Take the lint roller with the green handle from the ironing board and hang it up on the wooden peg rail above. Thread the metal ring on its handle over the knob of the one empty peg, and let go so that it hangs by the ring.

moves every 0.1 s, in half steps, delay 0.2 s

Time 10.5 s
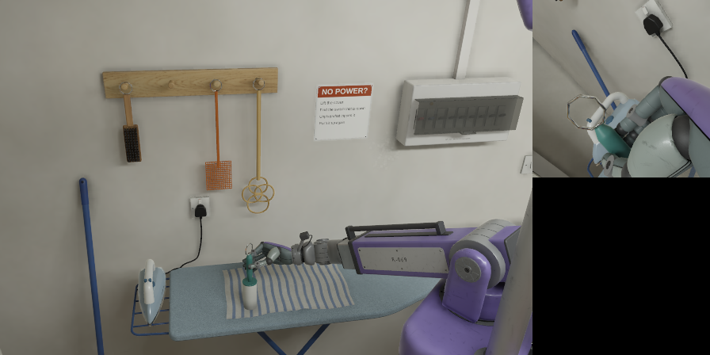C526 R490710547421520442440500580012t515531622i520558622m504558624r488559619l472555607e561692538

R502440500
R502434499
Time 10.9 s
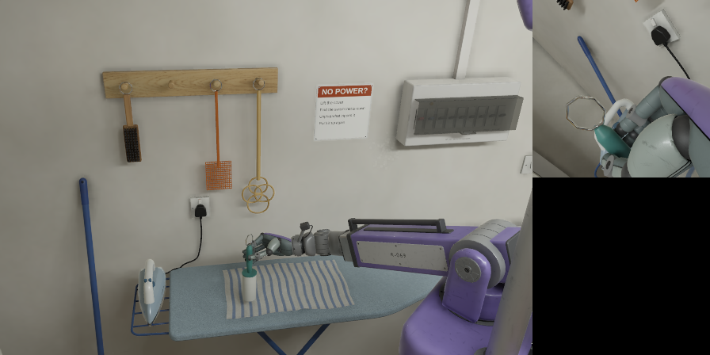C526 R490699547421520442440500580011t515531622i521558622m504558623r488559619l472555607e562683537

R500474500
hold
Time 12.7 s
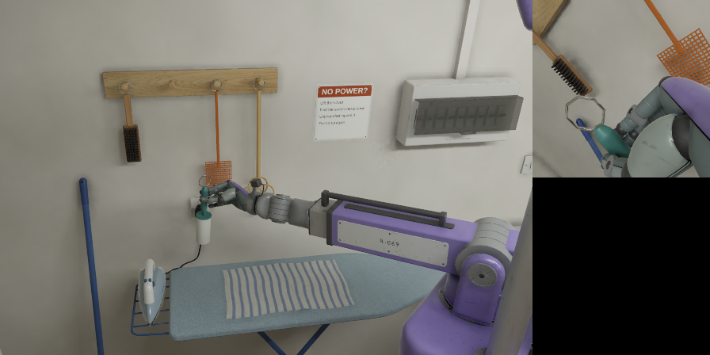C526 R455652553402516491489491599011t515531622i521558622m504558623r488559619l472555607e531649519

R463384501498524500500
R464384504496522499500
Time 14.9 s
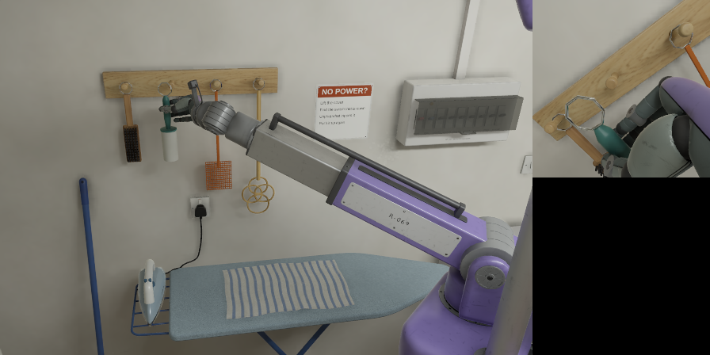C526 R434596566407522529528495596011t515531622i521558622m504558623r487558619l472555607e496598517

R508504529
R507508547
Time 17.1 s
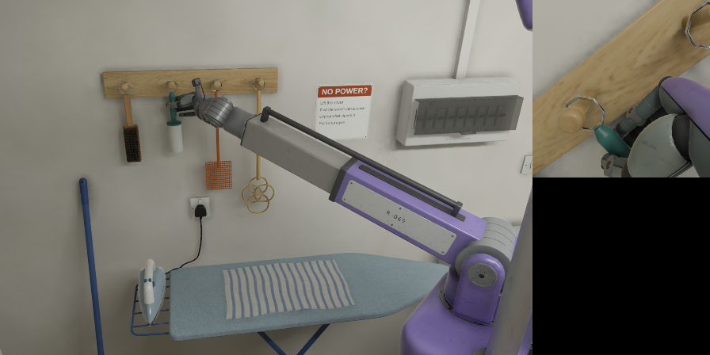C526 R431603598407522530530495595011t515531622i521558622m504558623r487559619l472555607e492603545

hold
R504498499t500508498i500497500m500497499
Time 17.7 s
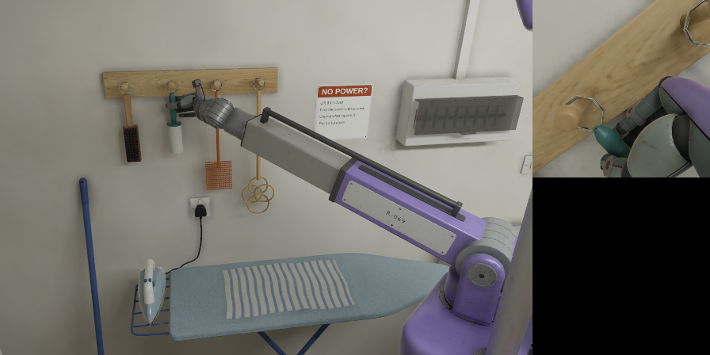C526 R431603598407522530530495595014t516530623i522559622m504559623r487559619l472555607e492603545

Rt500499499i500501500m500502499r500502500l500502500
R504498501t500496500i500505501m500505500r500506500l500506500
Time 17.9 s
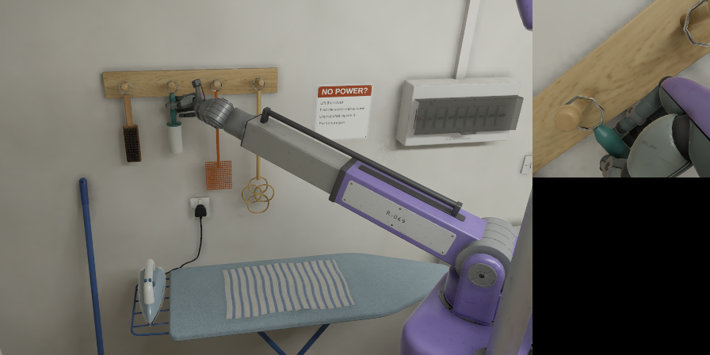C526 R431603598407522530530495595015t516529623i522560622m504560623r487560619l472556607e492603545

Rt499493500i500511501m500509501r500509500l500511501
Rt499492500i499511501m500511501r500509500l500515501
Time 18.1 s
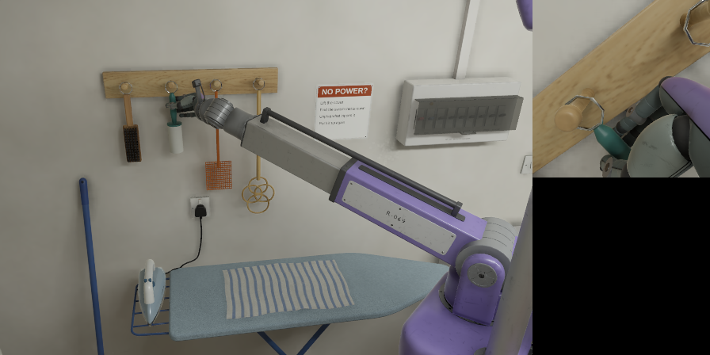C526 R431603598407522530530495595018t516528622i522561622m504562622r487562619l472558607e492604545

R504498499t500491500i499510500m500512500r500510500l500514500
R510498492t500490500i500511500m500511500r500511500l500514499
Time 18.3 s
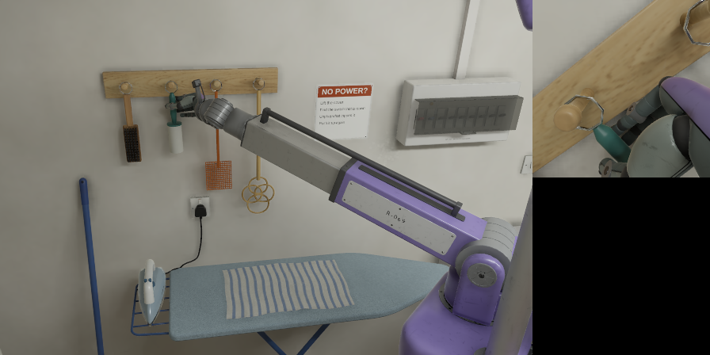C526 R431603598407522530530495595030t515523622i521569624m504569623r487569619l472567608e492604545

R518498486t500493500i500508500r500509500l501510499
R525496479t500497500i500505499m500504500l500507499
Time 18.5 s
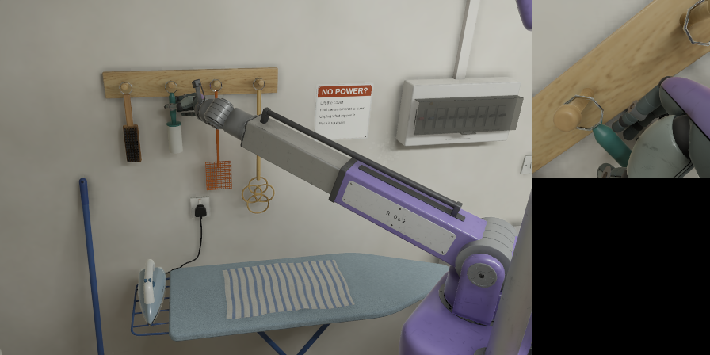C526 R432603598407522530530495595042t515518622i521575624m504576623r487575619l472575608e492604544

R530496476
R534498469l500501500
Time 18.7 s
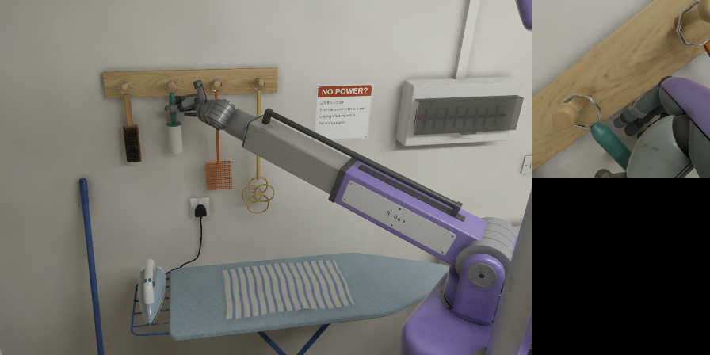C526 R434603596407522530530495595049t515514622i521579624m504579623r487580619l472581607e494604543

R540500460
R549502448
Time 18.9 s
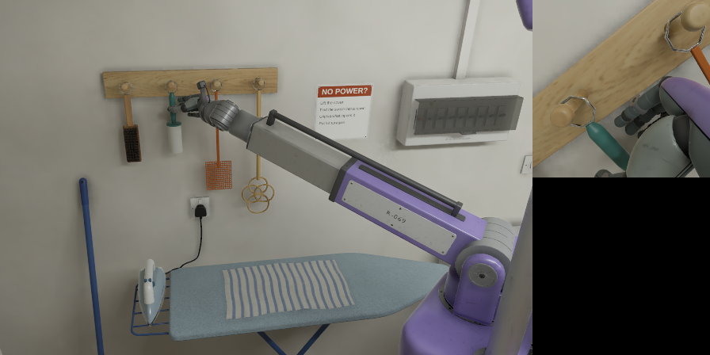C526 R437603593407521530530495595050t515515622i521580623m504580623r487580619l472582606e497604540

R556504437
R555506431
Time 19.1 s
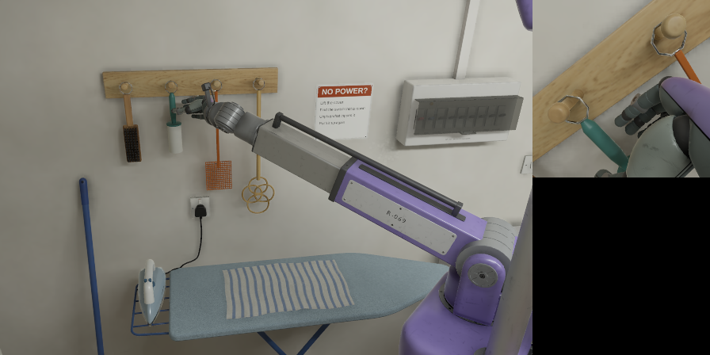C526 R441604588407521530530495595050t515515622i521580623m504580623r487580619l472582606e502605535

R553508430
R549510431
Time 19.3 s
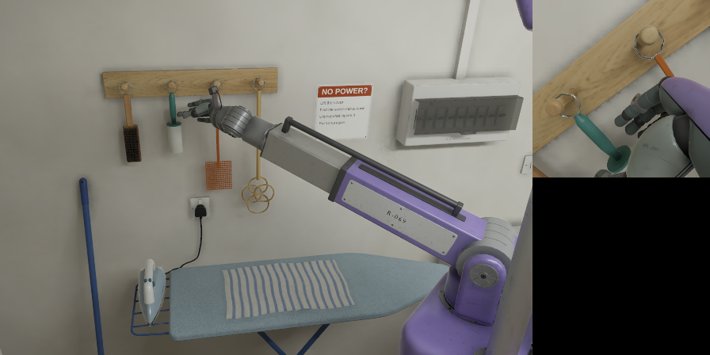C526 R446604581407521530530495595050t515515622i521580623m504580623r487580619l472582606e507606529

R541508438
R532506452
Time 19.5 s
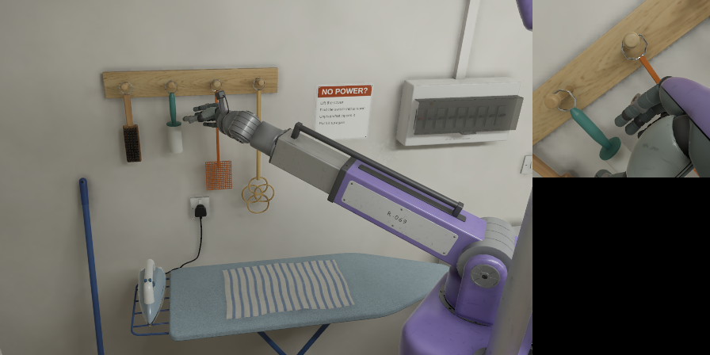C526 R451606574407521530530495595050t515515622i521580623m504580623r487580619l472582606e512607523

R521504470
R511502486
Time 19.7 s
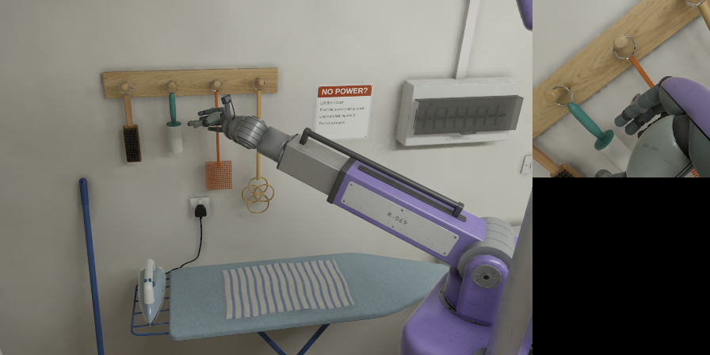C526 R454606570407521530530495595050t515515622i521580623m504580623r487580619l472582606e514608520

hold
hold
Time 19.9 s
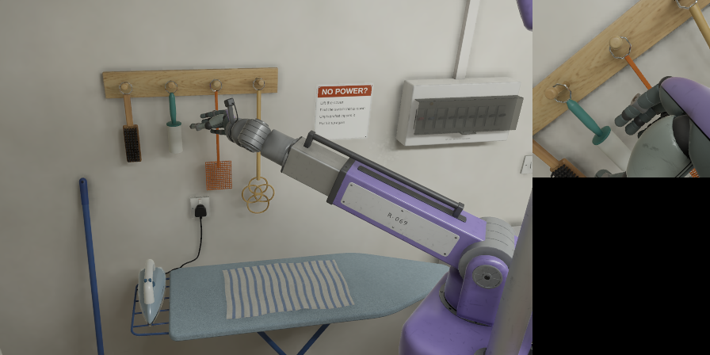C526 R456607567407521530530495595050t515515622i521580623m504580623r487580619l472582606e517608517

hold
hold
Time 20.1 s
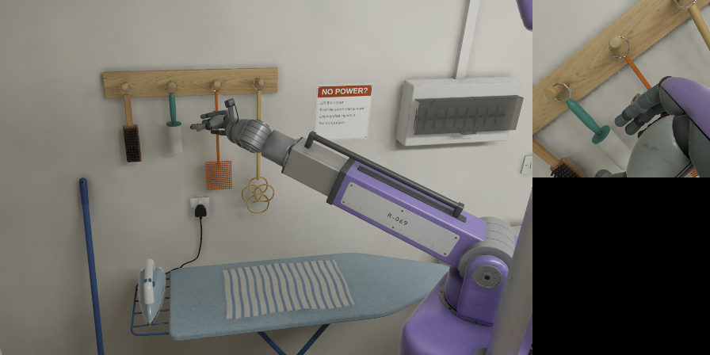C526 R456607567407522530530495595050t515515622i521580623m504580623r487580619l472582606e517608516

hold
hold
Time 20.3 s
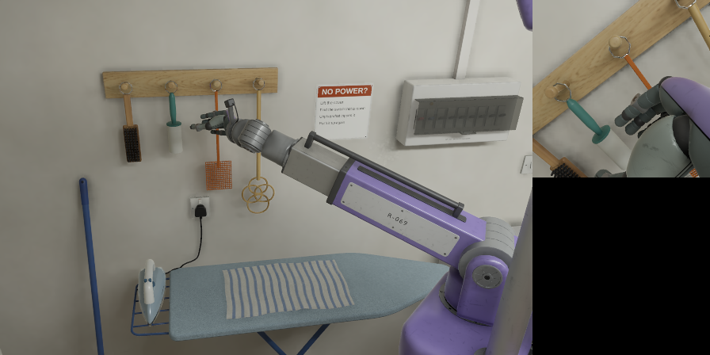C526 R456607567407522530530495595050t515515622i521580623m504580623r487580619l472582606e517608516

hold
hold
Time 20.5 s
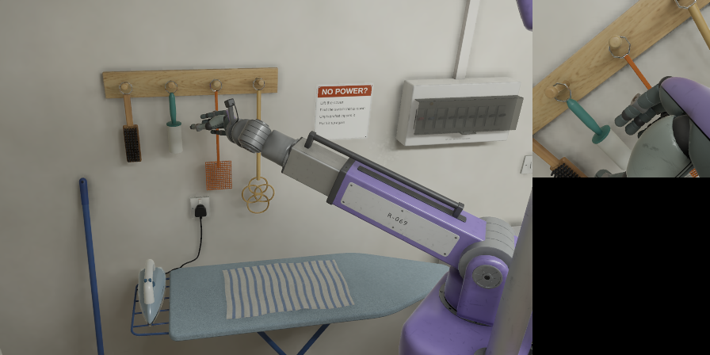C526 R456607567407522530530495595050t515515622i521580623m504580623r487580619l472582606e517608516

hold
hold
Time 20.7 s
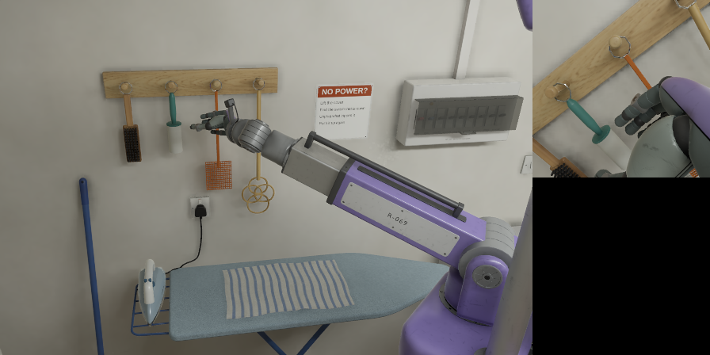C526 R456607567407522530530495595050t515515622i521580623m504580623r487580619l472582606e517608516

hold
hold
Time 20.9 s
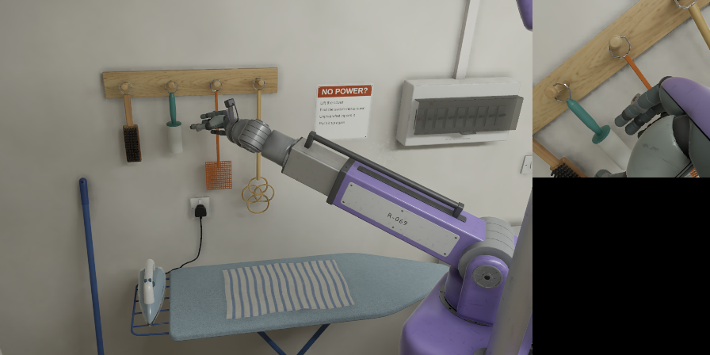C526 R456607567407522530530495595050t515515622i521580623m504580623r487580619l472582606e517608516

hold
hold
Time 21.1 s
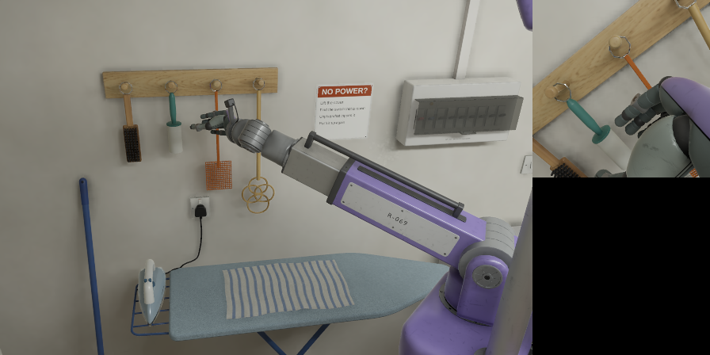C526 R456607567407522530530495595050t515515622i521580623m504580623r487580619l472582606e517608516

hold
hold
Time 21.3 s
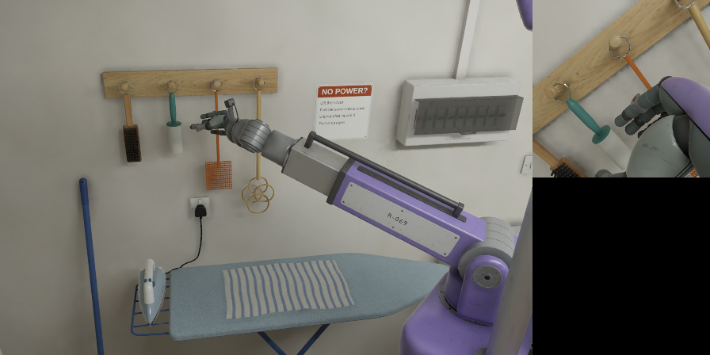C526 R456607567407522530530495595050t515515622i521580623m504580623r487580619l472582606e517608516

hold
hold
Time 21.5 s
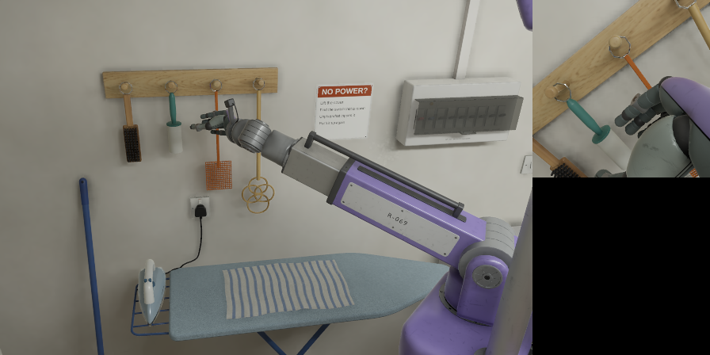C526 R456607567407522530530495595050t515515622i521580623m504580623r487580619l472582606e517608516

done
